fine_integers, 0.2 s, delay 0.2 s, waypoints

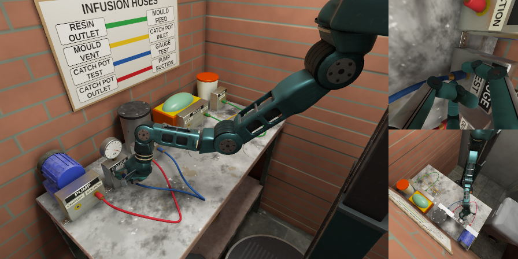R 571 349 52, 58 19 -79, 80 -29 52, 37, tips 0 29 107, 22 13 152, -23 13 152. Base. Camera -16 649 705, 53 -63 -57, -77 -64 0
57143,34892,5195,21802,17264,8940,3739,0,2918,10679,2216,1279,15190,-2271,1311,15228,0,0,0

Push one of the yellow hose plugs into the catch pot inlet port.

54740,24296,9062,17106,20038,11470,3662,0,2977,10625,2198,1269,15193,-2239,1335,15232,36,0,-8
